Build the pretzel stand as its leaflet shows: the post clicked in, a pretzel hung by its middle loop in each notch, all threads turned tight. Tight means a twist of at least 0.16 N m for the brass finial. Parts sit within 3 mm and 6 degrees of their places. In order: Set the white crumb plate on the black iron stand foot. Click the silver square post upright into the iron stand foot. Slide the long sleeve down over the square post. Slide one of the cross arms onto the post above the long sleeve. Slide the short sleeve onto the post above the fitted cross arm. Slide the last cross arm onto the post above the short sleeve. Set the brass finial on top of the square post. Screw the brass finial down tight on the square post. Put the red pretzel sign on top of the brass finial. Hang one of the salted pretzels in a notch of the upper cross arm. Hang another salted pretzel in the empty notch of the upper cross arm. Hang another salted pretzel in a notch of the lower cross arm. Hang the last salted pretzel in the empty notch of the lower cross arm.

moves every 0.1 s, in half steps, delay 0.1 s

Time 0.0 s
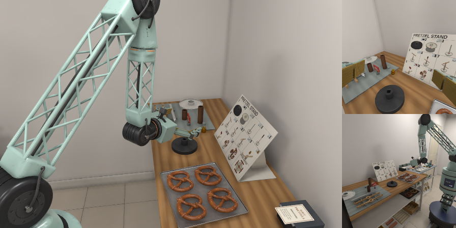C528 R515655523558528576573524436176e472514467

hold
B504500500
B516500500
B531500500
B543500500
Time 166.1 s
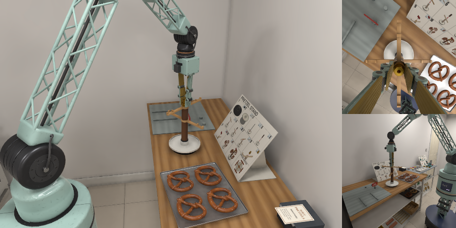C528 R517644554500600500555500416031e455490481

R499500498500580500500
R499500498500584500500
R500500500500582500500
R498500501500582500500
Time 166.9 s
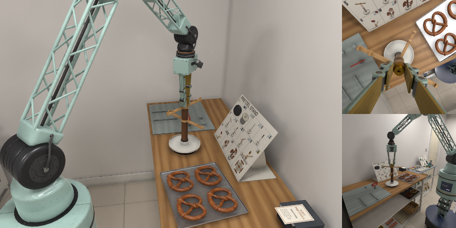C528 R517643554500600500441500419031e456490480

R501500502500584500500
R501500502502582499500
R501500502502580499500
R501500502502582499500
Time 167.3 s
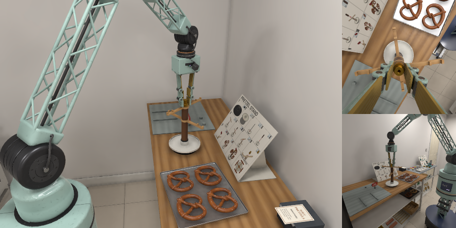C528 R517643554500600500405500468032e456490480

R501502502500582500500
R500500500500582500500
R500500500500582500500
R502500499500582500500
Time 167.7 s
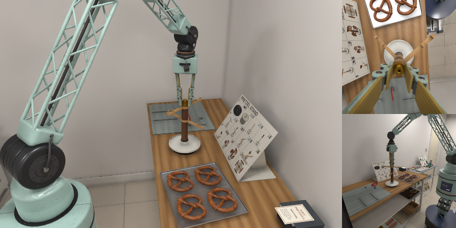C528 R517643554500600500404500529032e456490480

R502500499500574500500
R500500500500544500500
R500500500500516500500
hold
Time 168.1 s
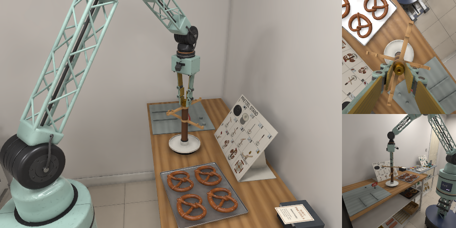C528 R517643554500600500425500566032e456490480

hold
R500500500500502500490
hold
hold
hold
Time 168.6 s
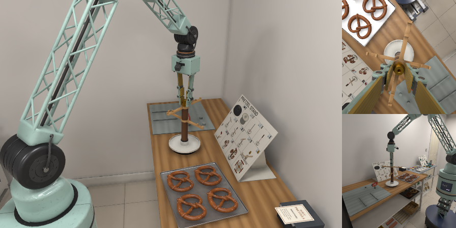C528 R517643554500600500425500566031e456490480

hold
hold
R500500500500504500500
hold
R500500500500506500500
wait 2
R500500500500506500500
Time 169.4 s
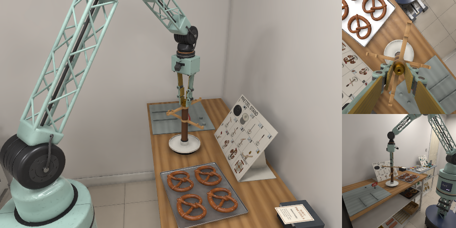C528 R517643554500600500426500567031e455490480

hold
R500500500500506500500
hold
hold
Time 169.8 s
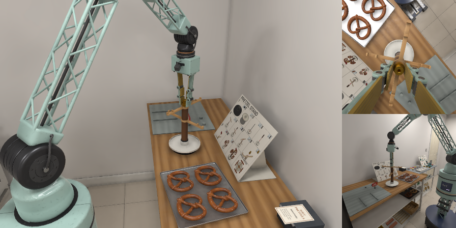C528 R517643554500600500427500568031e455490480

R500500500500506500500
R500500500500508500500
hold
hold
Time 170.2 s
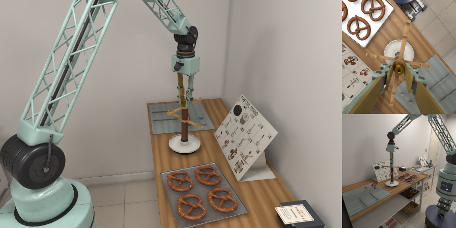C528 R517643554500600500428500570031e455490480

R500500500500504500519
hold
hold
hold
hold
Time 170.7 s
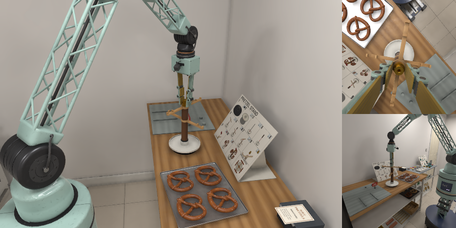C528 R517643554500600500429500570049e455490480

hold
hold
hold
R500484500
R500464500
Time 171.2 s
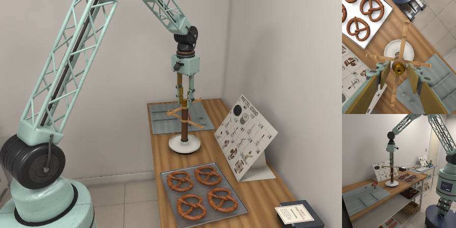C528 R517642554500600500429500571050e455489480

R500446500
R501440502498502501480
R504448514496514502500
R506458530497528503500
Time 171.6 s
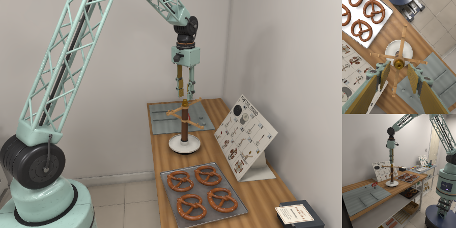C528 R517630555500600500433500574050e452486477

R508480544496534506500
R509500551496536506500
R511514552497536503500
R511518550499536503500
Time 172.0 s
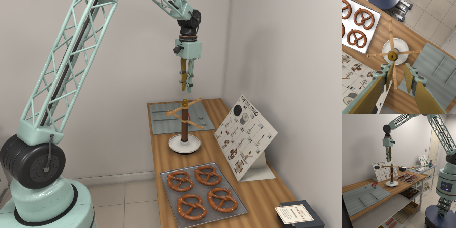C528 R519628565496600497455501589030e456492484

R509520546500538504500
R510524544500536504500
R508524540502536504500
R508524538502536506500
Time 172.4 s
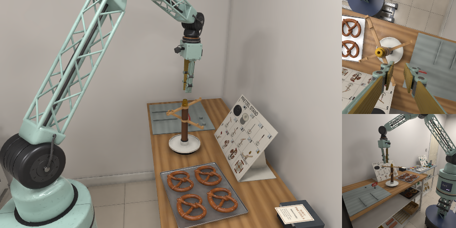C528 R521633575492600497481501598030e461500492

R507526536502536506500
R507530536502538504500
R506528534503538503500
R507528532504536505500
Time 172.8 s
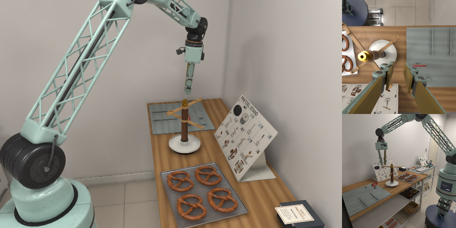C528 R523638582489599500510501600030e465507498

R506530530504536505500
R506532530503536503500
R506532528503536503500
R507532525504536505500
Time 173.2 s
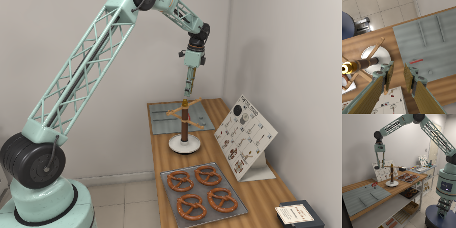C528 R524645589486599504536501593030e469513501

R507536525506536504500
R505534526506536504500
R504534524505538502500
R506538524505538502500
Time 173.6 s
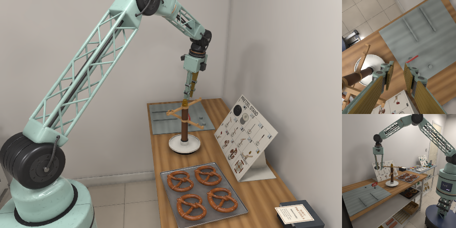C528 R525653594485598510561501579030e472517503

R503540523505536502500
R505538522505536502500
R505540522507536501500
R506542519507536501500
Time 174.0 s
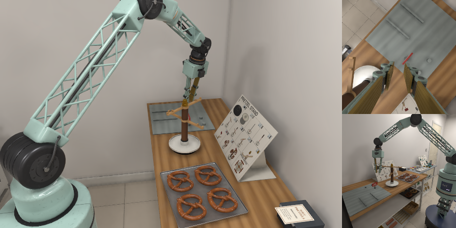C528 R526662599486598517580501559030e474520505

R505544517507536501500
R503546518507538501500
R503546516506538499500
R503550516506536499500
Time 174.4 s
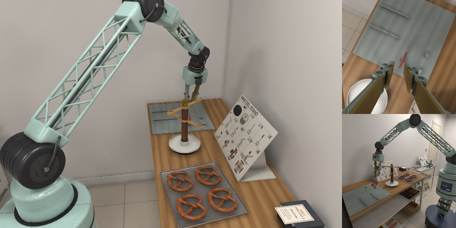C528 R527672603490597524594501534030e474523507

R504552515506536499500
R504552514506534499500
R501534506504520498500
hold
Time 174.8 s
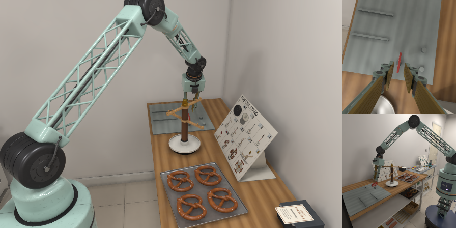C528 R528682606496596528599501513030e475526510

hold
hold
R497522508500500500500
R497544514
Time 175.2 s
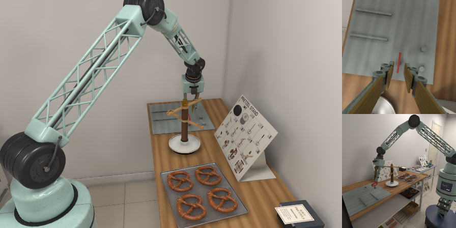C528 R528683606496596529599500512030e475527511

R498554516
R497546514
R497536512
R498538512
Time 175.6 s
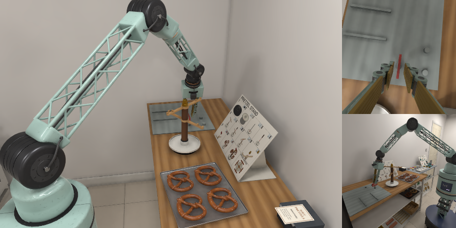C528 R527693610496596528599500513030e477534516

R499534509
R499528507
R498518505
hold
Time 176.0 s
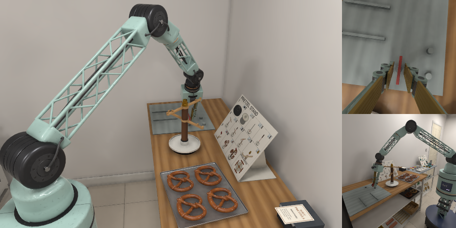C528 R527700611496596528599500512030e478538518

hold
R502498499502500499470
hold
R500500500500500500500
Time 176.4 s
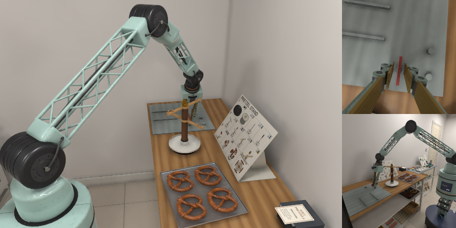C528 R527699611497596529599500513029e478538518

hold
hold
hold
hold
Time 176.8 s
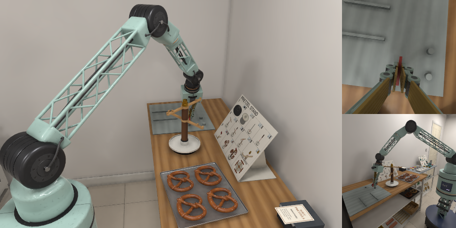C528 R527699611497596529599500512006e478538518

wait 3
R500482500
R500464500
R499446498500498500500
R498438494498496501500
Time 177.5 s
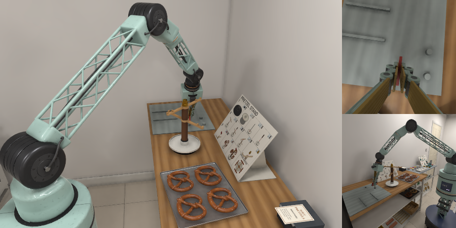C528 R527694611497596529599499512006e476534516

R496422480498492501500
R494412466498486501500
R493408453499480503500
R492410447499478503500
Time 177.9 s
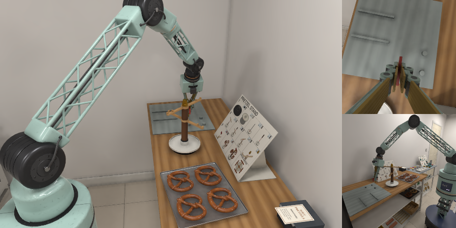C528 R526677606496595529598498520006e473521507

R490412441497478503500
R488412438497476503500
R488414436497474503500
R488418431495474504500
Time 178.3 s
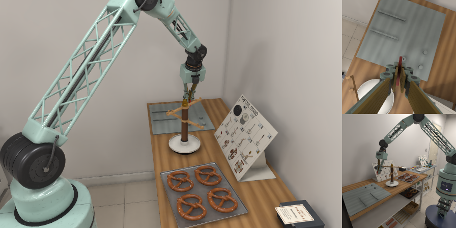C528 R524657593491595529593498536006e469506494

R489420429494474502500
R489420429496474502500
R485422426497476503500
R486424423495476504500
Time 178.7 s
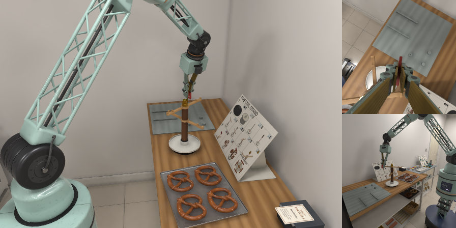C528 R521640578486595527585497553006e464494481

R486432421495478504500
R486440421494480502500
R487460425496482502500
R490478437497486503500
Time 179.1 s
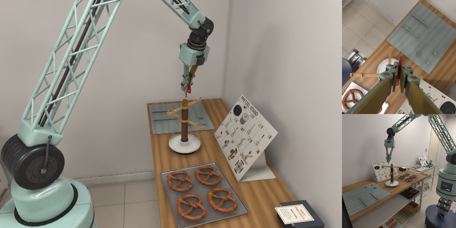C528 R518626561483596524576498565006e458485468

R494492461495492504500
hold
hold
hold
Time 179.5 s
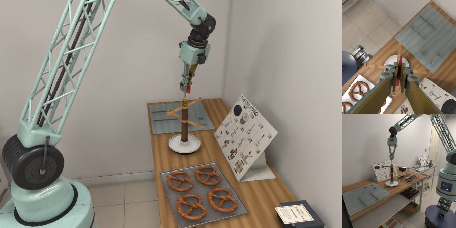C528 R517624554480596521573500568006e458484466

hold
R500500500502500499500
R499504498
R499512498
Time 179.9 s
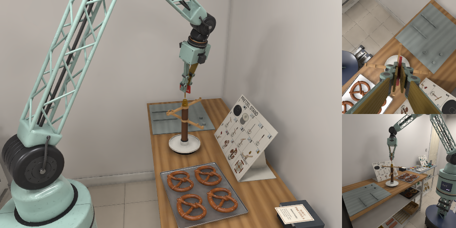C528 R517624554480596521573500569006e458484466

R502516499
R502512499
R500508500
R500510500
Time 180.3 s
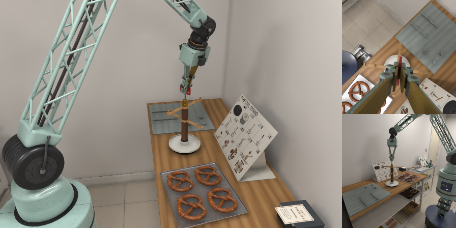C528 R517627554480596521573500569006e459485467

R500514500
R500520500
R500520500
hold
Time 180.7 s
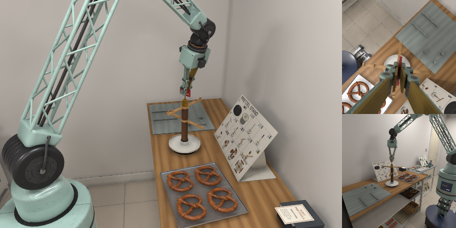C528 R517630554480596521573500569006e461486468

hold
hold
R500502500500500500519
hold
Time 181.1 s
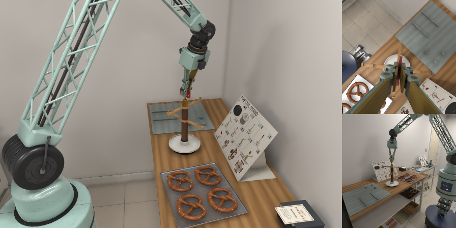C528 R517631554480596522573500569006e461486468

hold
R500502500
hold
hold
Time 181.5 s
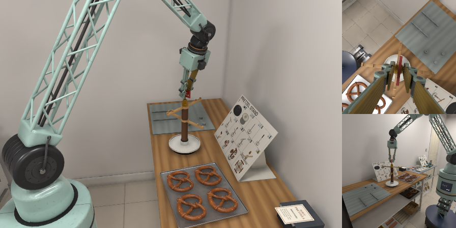C528 R517631554480596522573500569025e461486468

hold
hold
R503484497
R508464492
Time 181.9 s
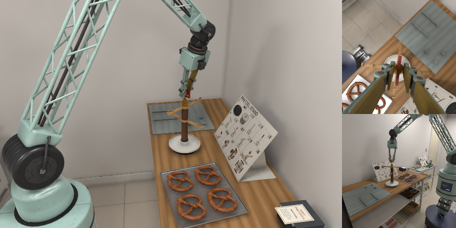C528 R517631553480596522573500569025e460486468

R510448487
R512442488500496500504
R512442497501484502500
R508446508502472504500
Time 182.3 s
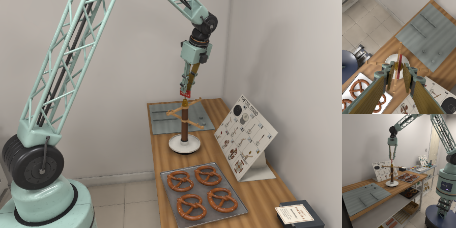C528 R519619551480596522571499570029e458483464

R504460524502466506500
R500468535503464507500
R498476542503462507500
R496482545503462507500
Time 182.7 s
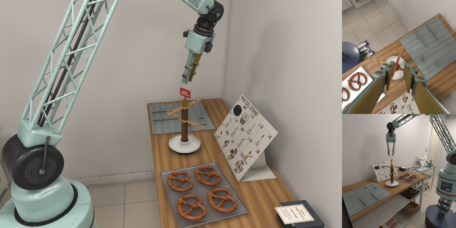C528 R520610556472594517551499586029e463488469

R494486546502462506500
R492490547501462506500
R492494547501462508500
R491496545501464508500
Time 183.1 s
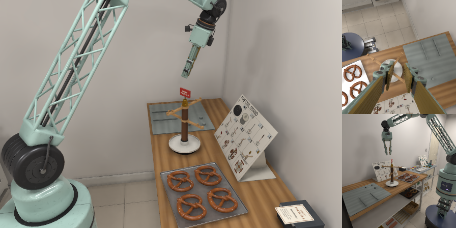C528 R519606566465593509525500597029e468497480

R489498544501464508500
R486500543501462508500
R488506542501462508500
R484510539501462508500
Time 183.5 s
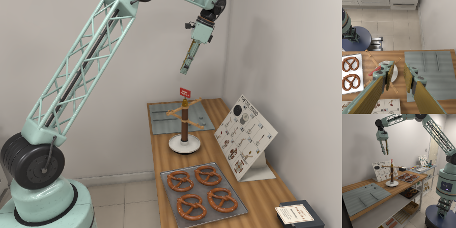C528 R517605575460592499497500600029e472508493

R482512538499464507500
R481518537499464507500
R478524529499462507500
R477528523497462508500
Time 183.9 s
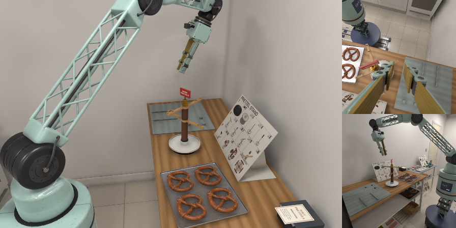C528 R513608583458590487470500595029e474520505

R476530515496462506500
R477534508496462506500
R477534497496462506500
R482536493495464504500
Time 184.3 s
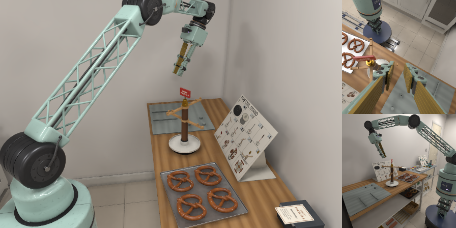C528 R508614585460588473444499583029e472528514

R482536488495464504500
R484534487495462504500
R487532484494462502500
R487530484494464502500
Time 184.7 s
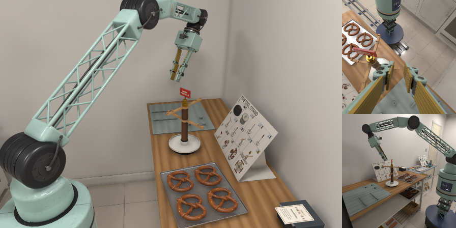C528 R505622583466585460423499564029e468531520

R488530481494464501500
R490528482494466501500
R492516491496478500500
hold
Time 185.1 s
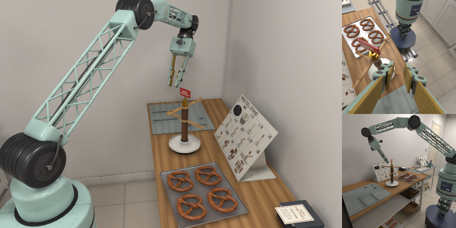C528 R502628579476583450410499543029e463531523

R500500500
hold
hold
hold
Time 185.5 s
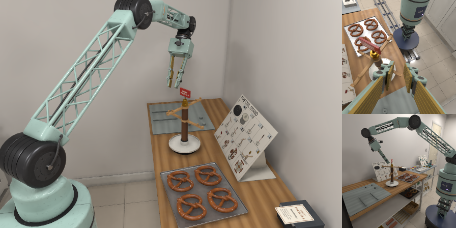C528 R502628579477583449409500541029e463531523

R496514491498484501500
R491526484496468502500
R488532481494462501500
R491530480496460500500
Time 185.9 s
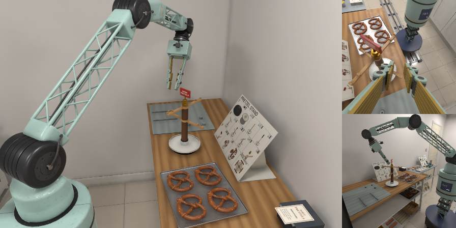C528 R501632577484582445404499528029e458530525

R493528479496462500500
R491526478495462498500
R491530480495462498500
R491530480495462498500
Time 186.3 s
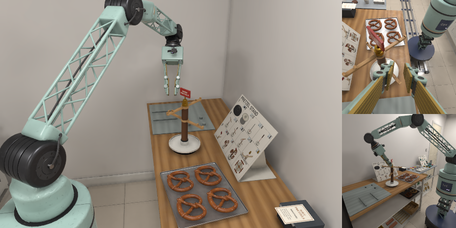C528 R499639572500579439400499500029e450526525

R494530481495462498500
R492530482497462497500
R492530482497462497500
R492530482497462497500
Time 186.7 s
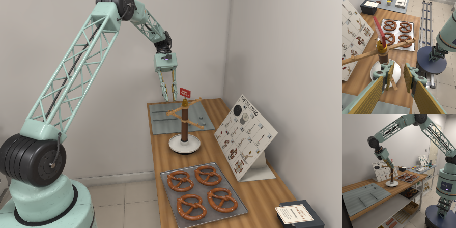C528 R498646567518576438404499472029e442521525

R492532482497462497500
R492532482497462497500
R494532481496462495500
R492532482498462496500
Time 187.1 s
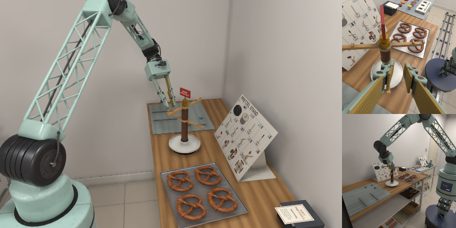C528 R496653563536574443416499446029e434517524

R492534482498462496500
R493534483498464496500
R494536485498464496500
R493534483498462496500
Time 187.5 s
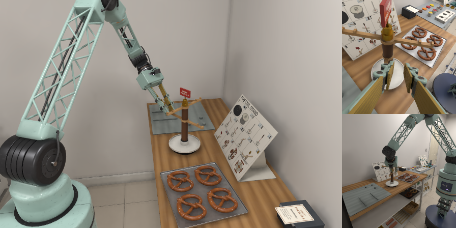C528 R495661559553571453434500425029e427513523

R495536483498462496500
R494538485498464496500
R496540485498464496500
R494540487498462496500
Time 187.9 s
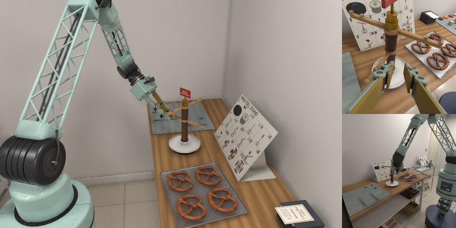C528 R494669556567567469458500409029e422511523

R494542487500462496500
R494544487500464496500
R493544490500464496500
R494546492498464496500
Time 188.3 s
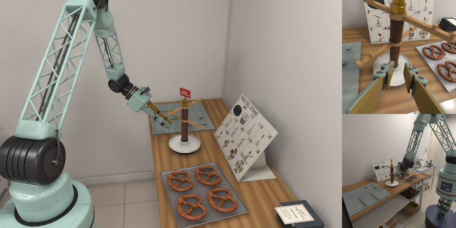C528 R493678553576564488485500401029e420513525

R494548492500462496500
R495550493501462497500
R496552495501462497500
R497550499501466497500
